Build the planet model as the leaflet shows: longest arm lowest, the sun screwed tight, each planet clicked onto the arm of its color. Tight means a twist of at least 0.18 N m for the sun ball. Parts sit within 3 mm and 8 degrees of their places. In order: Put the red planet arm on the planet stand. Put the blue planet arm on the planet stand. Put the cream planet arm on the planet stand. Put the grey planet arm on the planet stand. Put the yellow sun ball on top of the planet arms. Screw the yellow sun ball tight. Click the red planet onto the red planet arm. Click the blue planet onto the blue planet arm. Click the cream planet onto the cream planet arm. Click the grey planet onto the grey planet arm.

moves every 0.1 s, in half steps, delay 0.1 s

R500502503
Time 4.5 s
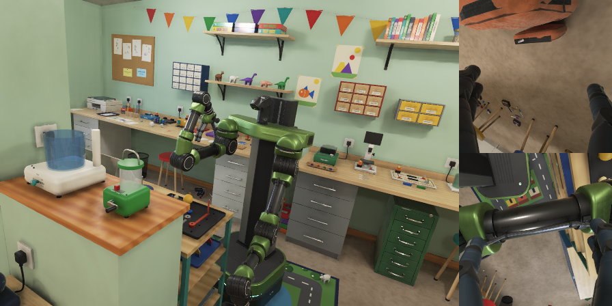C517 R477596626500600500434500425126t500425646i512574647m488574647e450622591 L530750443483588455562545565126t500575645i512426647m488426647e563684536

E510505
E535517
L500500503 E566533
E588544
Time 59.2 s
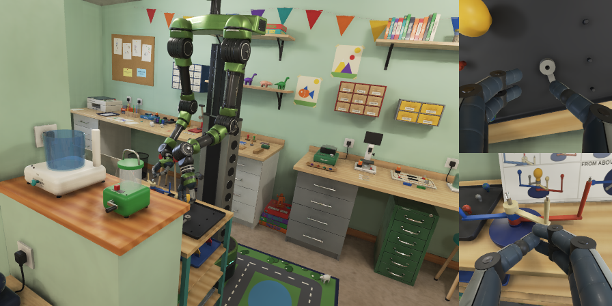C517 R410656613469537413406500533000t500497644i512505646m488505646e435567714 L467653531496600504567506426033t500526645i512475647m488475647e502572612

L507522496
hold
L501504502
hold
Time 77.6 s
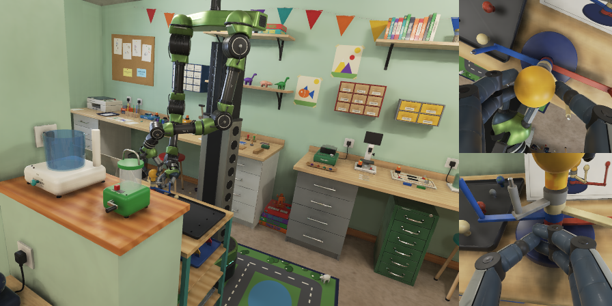C517 R423664595470537412405500532000t500497644i512505646m488505646e421567686 L412642587524597496404524516041t500530645i512472646m488471646e496566612

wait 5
L503500501500520500500
L503500501500544500500
L504502503500580500500
L504502503500610500500
L506502503500630500500
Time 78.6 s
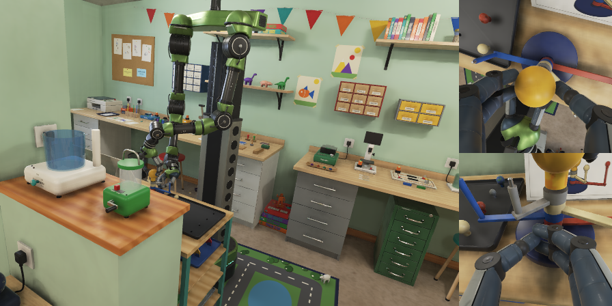C517 R423664595470537412405500532000t500497644i512505646m488505646e421567687 L412642587523597491410525536041t500530645i512472646m488471646e495566612

L505502502500640500500
L507502501500642500500
L507502501502644499500
L506502499502644499500
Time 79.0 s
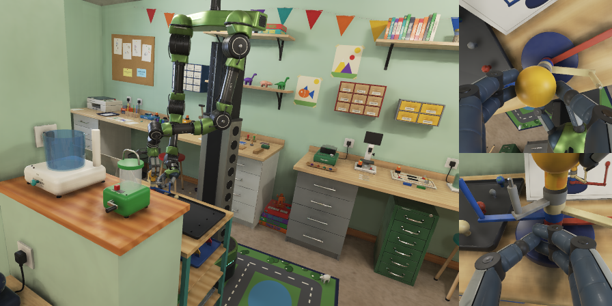C517 R423664595470537412405500532000t500497644i512505646m488505646e421567686 L412642587510597477460525588041t500531645i512472646m488472646e494566612

L508502498502644499500
L507502496499644498500
L507502496499644498500
L506502494499644498500
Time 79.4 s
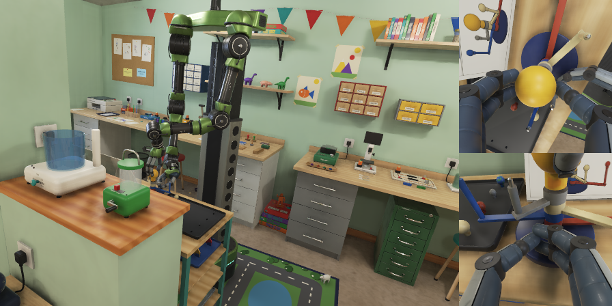C517 R423664595470537412405500532000t500497644i512505646m488505646e421567686 L413642587489597478539525589041t500531645i512472646m488472646e492566611

L505502493499644498500
L503502494499644498500
L502502492497644499500
L501502493497644499500
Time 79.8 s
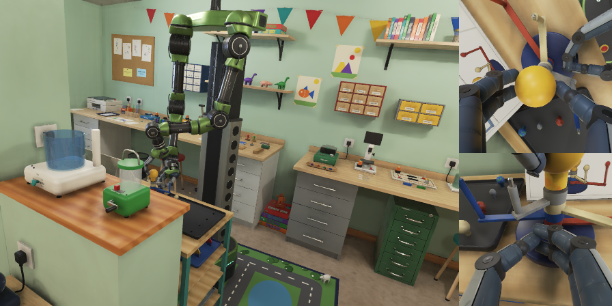C517 R423664595470537412405500532000t500497644i512505646m488505646e421567686 L413642587476597493592525531041t500531645i512472646m488472646e490565611

L501502493497644499500
L499502494497644499500
L499502494497644499500
L497502495498644501500
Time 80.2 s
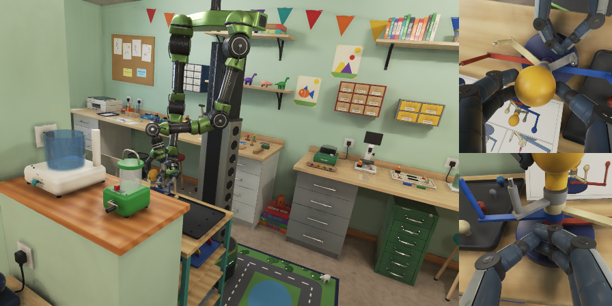C517 R423664595470537412405500532000t500497644i512505646m488505646e421567686 L413642587478597513584525452041t500530645i512472646m488472646e491566611

L495502496498642501500
L496502497498642501500
L496502500498642501500
L496502500498642501500
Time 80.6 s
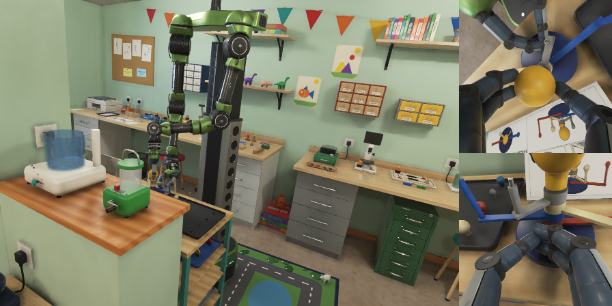C517 R423664595470537412405500532000t500497644i512505646m488505646e421567686 L413642587492597524531525408041t500530645i512472646m488471646e493566612

L497502502498636501500
L498502501499614503500
L498502501499586503500
L500502500499552503500
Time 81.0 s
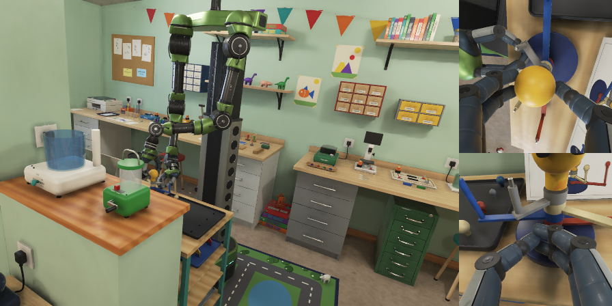C517 R423664595470537412405500533000t500497644i512505646m488505646e421567687 L412643587514597521448525418041t500530645i512472646m488471646e495566612

hold
hold
hold
hold
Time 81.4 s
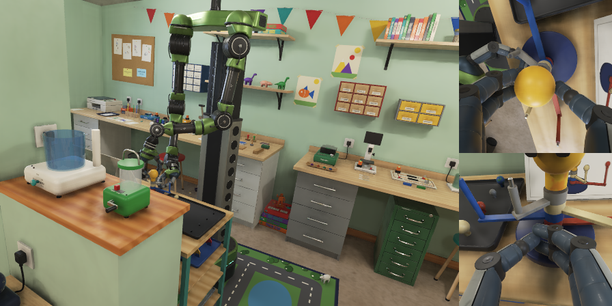C517 R423664595470537412405500532000t500497644i512505646m488505646e421567686 L412643587517597517431524432041t500530645i512472646m488471646e496566613

Lt500492499i500506499m500506499
Lt500497500i500502500m500502500
Lt500501500i500499500m500499500
Lt500502500i500498500m500498500
Lt500504500i500497500m500497500
Lt500504500i500496500m500496500
Lt500504500i500495500m500495500
Lm500497500
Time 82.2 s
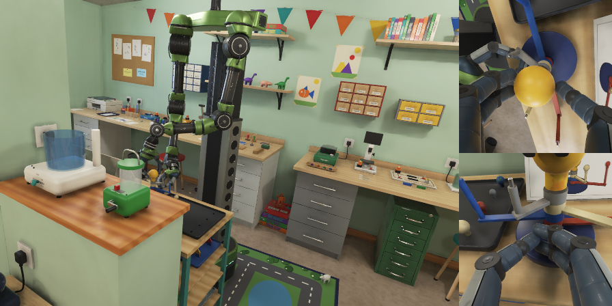C517 R423664595470537412405500532000t500497644i512505646m488505646e421567686 L412642587517597517431524432048t500534645i512468647m488468647e496566613

Lm500498500
Lt500501500
L502502499502498499500
L502502499502480499500
L502502499500456500500
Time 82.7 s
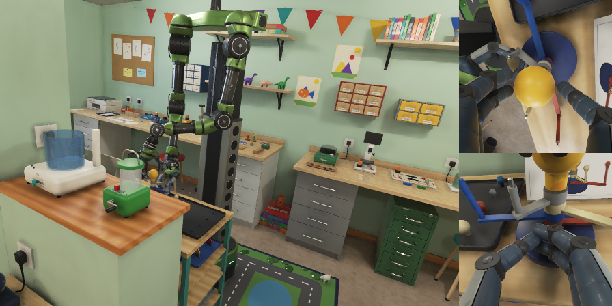C517 R423664595470537412405500532000t500497644i512505646m488505646e421567686 L412643587517597517431524432054t500536645i512465647m488465647e496566613

L503502498500420500500
L504502500499392498500
L505502497499370498500
L505502497499362498500
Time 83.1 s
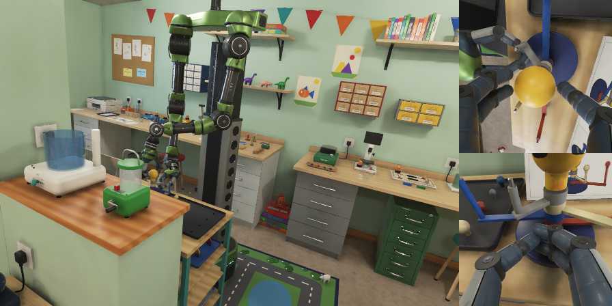C517 R423664595470537412405500532000t500497644i512505646m488505646e421567686 L412643587509597523461525411054t500536645i512465647m488465647e495566613

L503502498500358500500
L504502500500358500500
L504502500500356500500
L505502502499356498500
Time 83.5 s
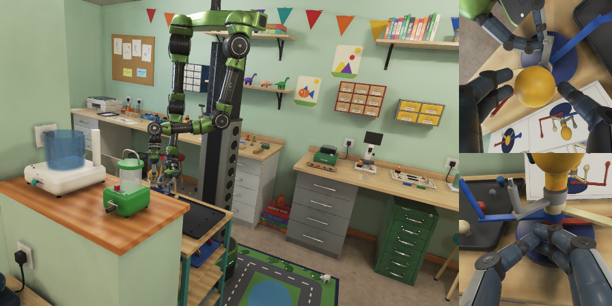C517 R423664595470537412405500532000t500497644i512505646m488505646e421567686 L413643587490597523538525411054t500536645i512465647m488465647e493566612

L504502503501356497500
L504502503501358497500
L504502503502358499500
L502500503502358499500
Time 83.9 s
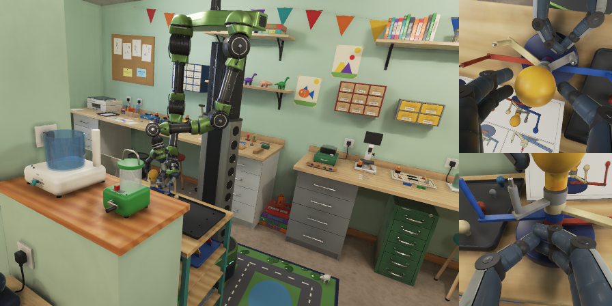C517 R423664595470537412405500532000t500497644i512505646m488505646e421567686 L413643587476597508592525468054t500536645i512465647m488465647e491566611

L502500503502356499500
L500502504502356499500
L502502503502356499500
L499502503502356499500
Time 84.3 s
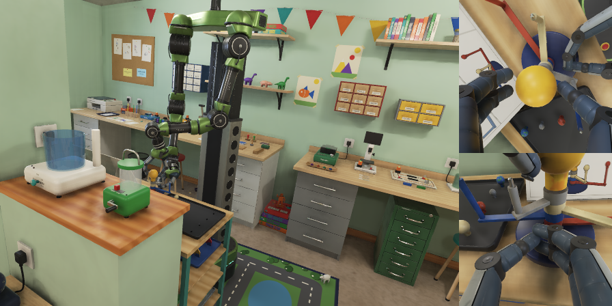C517 R423664595470537412405500532000t500497644i512505646m488505646e421567686 L413642587478597488585525546054t500536645i512465647m488465647e490565611

L499502503502356499500
L498502501502356499500
L498502501502356499500
L498502501500358500500
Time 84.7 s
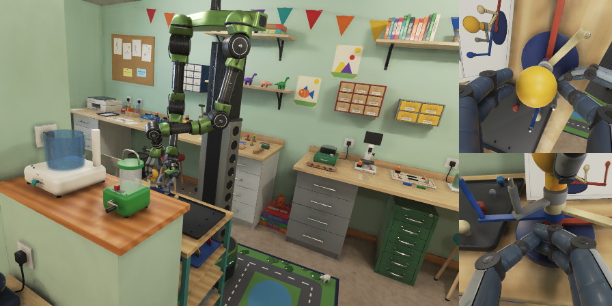C517 R423664595470537412405500532000t500497644i512505646m488505646e421567686 L413643587495597476522525594054t500536645i512465647m488465647e491566611

L498502501501358502500
L498502501501358502500
L497502499501358502500
L497500499501364502500
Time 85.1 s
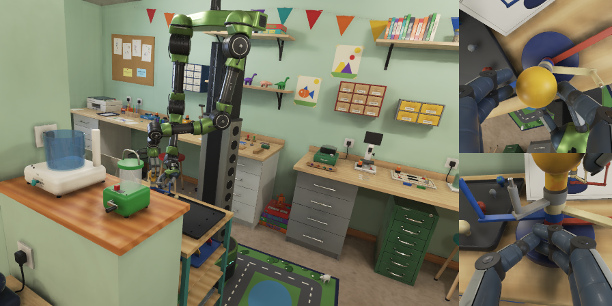C517 R423664595470537412405500532000t500497644i512505646m488505646e421567686 L412643587514597480445525580054t500536645i512465647m488465647e494566612

L497500499501386502500
L498502501499414503500
L500502500498448501500
hold
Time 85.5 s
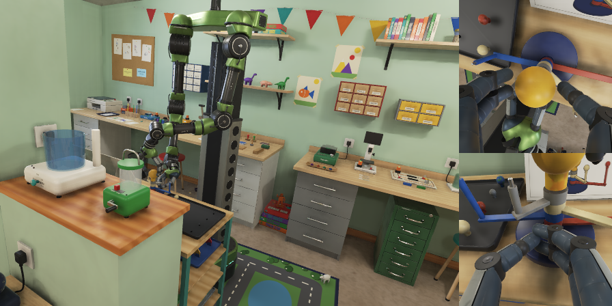C517 R423664595470537412405500532000t500497644i512505646m488505646e421567686 L412642587524597494407524526054t500536645i512465647m488465647e495566612

L502502499500492500500
hold
hold
Lt500496500i500504500m500504500
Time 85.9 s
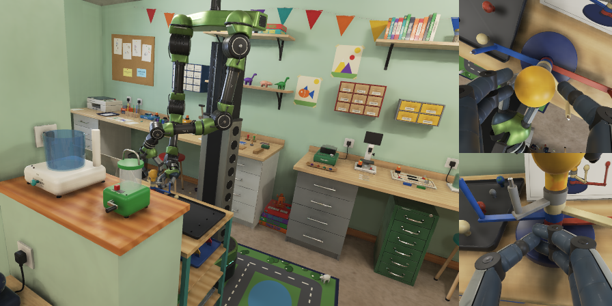C517 R423664595470537412405500532000t500497644i512505646m488505646e421567686 L412642587524597496404524516054t500536645i512465647m488465647e496566612

Lt500495500i500505500m500505500
Li500505500
Lt500495500i500505500m500505500
Lt500495500i500505500m500505500
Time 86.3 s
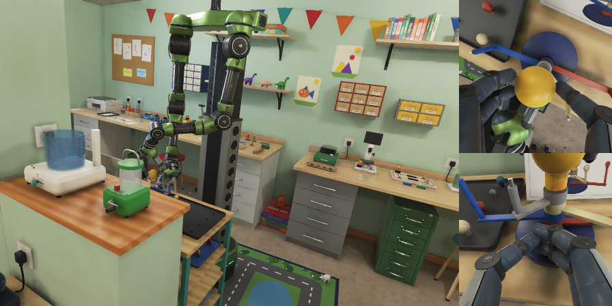C517 R423664595470537412405500532000t500497644i512505646m488505646e421567686 L412643587524597496404524516046t500532645i512469647m488469647e496566612

Lt500501500i500505500m500505500
Lt500497499i500502499m500502499
Lt500493498i500505499m500505499
Lt500488497i500507498m500507498
Lt500488497i500508498
L501502502500504500500m500508498
L501502502500520500500i500508498
L503500501500544500500
